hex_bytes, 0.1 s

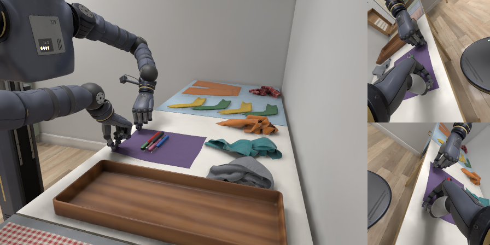R -211 386 810, 0 100 0, 44 0 90, 0, tips 16 40 121, 17 54 122, 6 43 70, -10 40 62, -21 39 56. L -159 386 987, 1 100 0, 11 0 99, 0, tips 16 -41 120, 17 -54 121, 7 -44 70, -10 -40 62, -21 -40 56. Base. Camera 401, 1 34 94, 100 -4 0

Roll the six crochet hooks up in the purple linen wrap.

801812802800800800FFF8058118018007EF8088018017EA8017FF7F08008008008017E6801800800800F948047F07FE800800800800800800800800800800800800800800800
